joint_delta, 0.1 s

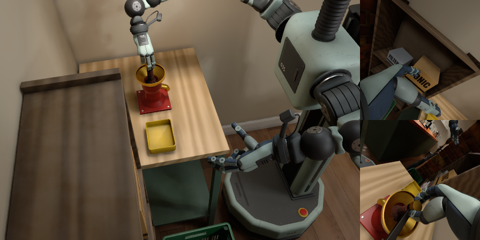R joints 125 25 18 63 -22 -71 -83, 569 -211 1006, 0 0 -100, -9 100 0, 21, tips 13 22 105, 21 56 106, 6 56 105, -8 35 48. L joints 157 94 72 128 68 -2 35, 451 311 1198, 57 -79 -22, -71 -61 35, 81, tips 13 11 103, 20 -89 104, 5 -89 105, -9 -33 56. Torso joints 700. Base. Camera 623 716 1833, -11 -61 -78, -98 20 -2

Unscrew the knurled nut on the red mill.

R448486534414464394453484t498505498i499498499m500497499r500500500 L501501501501501499500500t500500500i500500500m500500500r500500500 B500500500
